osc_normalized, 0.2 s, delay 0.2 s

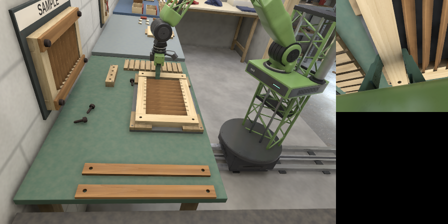R 830 -77 32, 0 0 -100, 31 95 0, 45. Base. Camera 1212 856 564, -36 -71 -60, -92 38 11

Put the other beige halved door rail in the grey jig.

[0.001, 0.000, -0.015, 0.000, 0.000, 0.000, 0.32, 0.000, 0.000, 0.000]
